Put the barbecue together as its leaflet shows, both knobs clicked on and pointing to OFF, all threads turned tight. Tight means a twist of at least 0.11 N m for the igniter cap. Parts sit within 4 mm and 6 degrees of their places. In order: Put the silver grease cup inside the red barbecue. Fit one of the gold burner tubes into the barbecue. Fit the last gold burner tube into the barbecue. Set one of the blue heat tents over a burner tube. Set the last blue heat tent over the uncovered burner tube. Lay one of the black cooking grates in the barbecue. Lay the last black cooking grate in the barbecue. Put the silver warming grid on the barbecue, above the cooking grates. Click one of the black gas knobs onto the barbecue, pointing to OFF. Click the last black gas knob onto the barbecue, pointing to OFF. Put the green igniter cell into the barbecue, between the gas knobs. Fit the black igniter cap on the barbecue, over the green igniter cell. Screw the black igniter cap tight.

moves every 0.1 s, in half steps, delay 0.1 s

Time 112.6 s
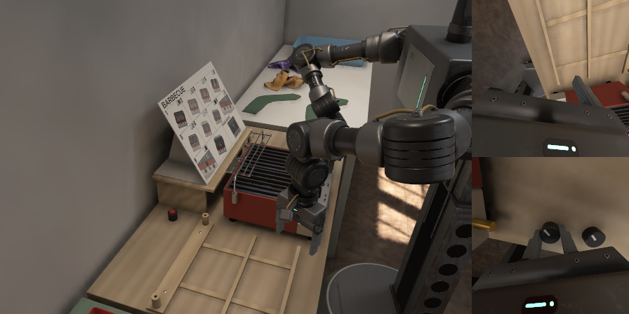C532 R590710563500600500481500598034e567613613 L537668422500600500431500572094e568572377

R495436487500504500500e473444473
R487422462500514500500e458426441
R477420431502524500500
R470434404502532498500
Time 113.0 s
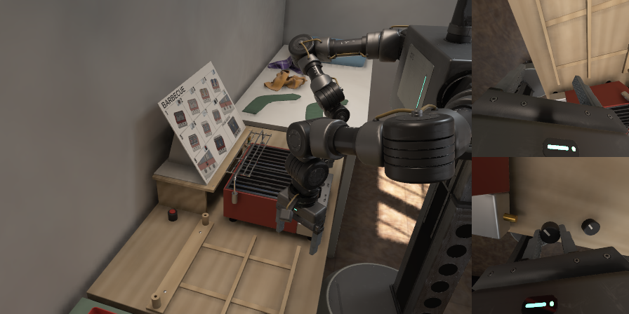C532 R588696556500600500490500600034e560600603 L537668422500600500431500572094e568572377

R465454387500538498500
R462466381500542500500
R462470381500542500500
R462468381500542500500
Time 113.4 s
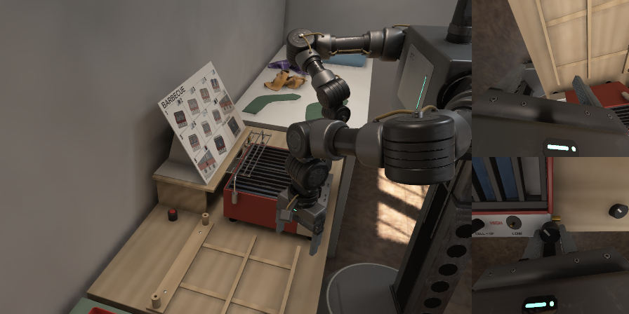C532 R580688532500600500518500598034e554592580 L537668422500600500431500572094e568572377

R461470379500542500500
R459472377498542502500e504478400
R457476380498542502500e509480405
R453482380498542502500
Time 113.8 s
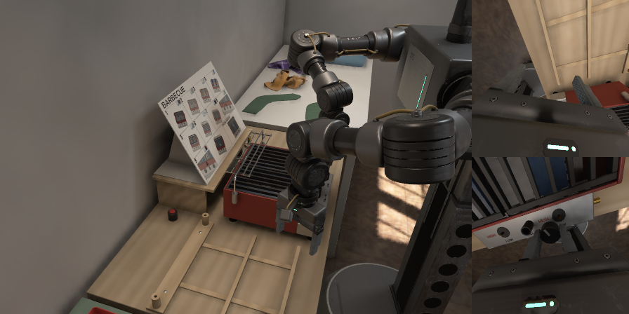C532 R572682508500600500546500589034e555588560 L537668422500600500431500572094e568572377

R451492387500540500500
R454508403500534500500
R461522424498528500500
R476532456498516502500
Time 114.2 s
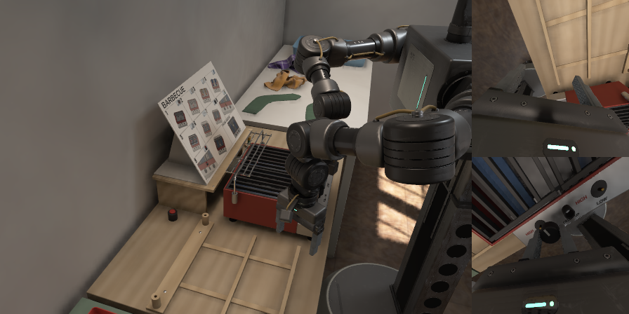C532 R563683488501600500566499575034e559590543 L537668422500600500431500572094e568572377

R488532482498508502500
R498522498
hold
hold
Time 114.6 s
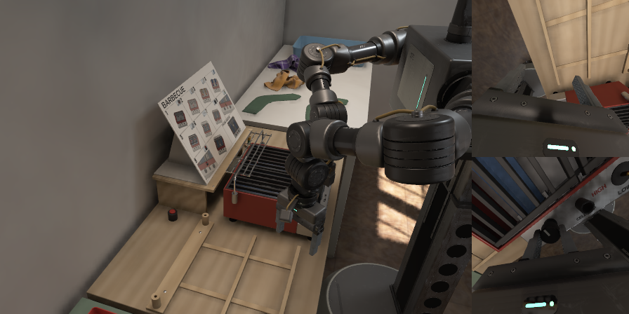C532 R562688486500600500569500572034e560594541 L537668422500600500431500572094e568572377

R500500500
hold
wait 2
R502502500
R502504498
